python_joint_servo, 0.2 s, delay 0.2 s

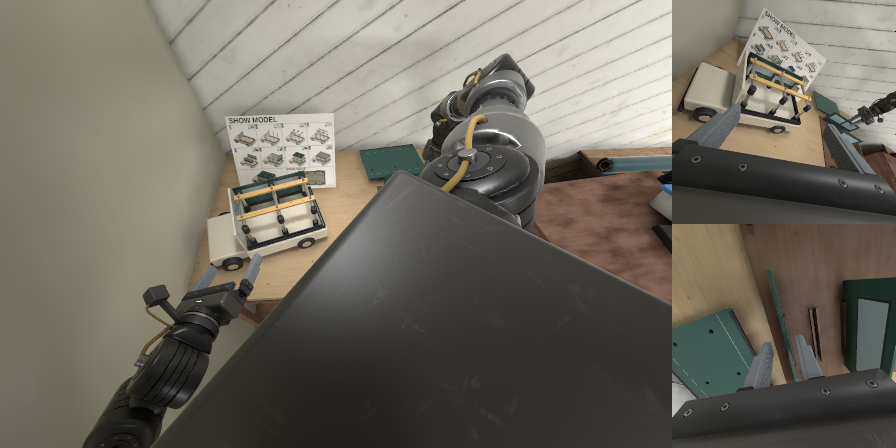R joints 60 82 -121 50 -34 30 34, 219 -821 112, 0 0 -100, -67 74 0, 30. L joints 21 19 -57 134 -21 -58 -113, 386 -69 317, 52 -77 -38, -68 -64 36, 110. Torso joints 926. Base. Head -52 57. Camera 93 -56 788, 33 -42 -84, -79 -62 0
right.servo_j([1.053, 1.427, -2.118, 0.871, -0.601, 0.532, 0.589])
right.gripper.move(0.030)
left.servo_j([0.375, 0.333, -1.002, 2.341, -0.375, -1.005, -1.967])
left.gripper.move(0.110)
torso.move(0.926)
base.move(0.000, 0.000, 0.000)
head.move(-0.908, 1.003)

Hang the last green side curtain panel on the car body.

right.servo_j([1.056, 1.427, -2.118, 0.872, -0.603, 0.531, 0.589])
right.gripper.move(0.000)
head.move(-0.906, 1.002)
